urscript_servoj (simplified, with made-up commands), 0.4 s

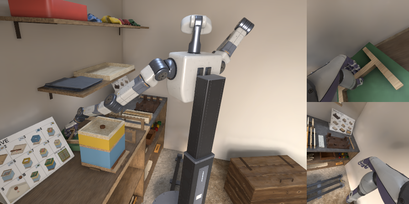R joints 1 140 -38 123 -28 7 155, 412 -469 462, 0 0 -100, 100 0 0, 96, tips 15 -12 123, 21 106 124, 4 106 125, -13 107 122, -28 104 102. L joints 29 39 -18 33 15 -38 53, 537 658 68, 0 1 -100, -53 -85 -1, 16, tips 15 -31 125, 22 -62 127, 4 -61 126, -12 -62 122, -28 -62 110. Torso joints 928. Base. Camera -806 778 835, 80 -48 -36, -50 -86 5
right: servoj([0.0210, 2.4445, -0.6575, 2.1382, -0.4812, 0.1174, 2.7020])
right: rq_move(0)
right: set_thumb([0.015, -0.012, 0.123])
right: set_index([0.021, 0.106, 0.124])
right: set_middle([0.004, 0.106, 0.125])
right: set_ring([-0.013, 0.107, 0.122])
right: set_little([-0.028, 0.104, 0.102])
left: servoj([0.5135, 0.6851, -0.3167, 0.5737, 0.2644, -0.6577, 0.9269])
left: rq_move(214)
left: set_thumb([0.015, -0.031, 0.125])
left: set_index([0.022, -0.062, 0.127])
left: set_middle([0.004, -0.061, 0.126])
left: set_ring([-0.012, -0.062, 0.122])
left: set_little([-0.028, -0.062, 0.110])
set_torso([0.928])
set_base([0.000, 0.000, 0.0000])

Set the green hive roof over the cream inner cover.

left: servoj([0.5116, 0.6852, -0.3168, 0.5760, 0.2649, -0.6590, 0.9275])
left: rq_move(253)
left: set_thumb([0.018, -0.057, 0.115])
left: set_index([0.020, -0.044, 0.121])
left: set_middle([0.005, -0.054, 0.123])
left: set_ring([-0.012, -0.053, 0.121])
left: set_little([-0.028, -0.055, 0.110])
set_base([0.000, 0.000, 0.0001])
